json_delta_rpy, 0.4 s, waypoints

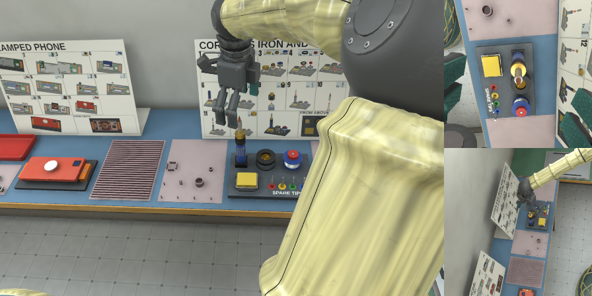R 695 85 224, 0 1 -100, 100 9 0, 112. Camera 181 -227 755, 54 39 -74, 52 -85 -7

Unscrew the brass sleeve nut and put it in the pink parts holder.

{"arm": {"position": {"x": 0.5, "y": -0.2, "z": -17.3}, "rotation": {"roll": 0.0, "pitch": -0.2, "yaw": 0.2}, "grip": 0.64}}
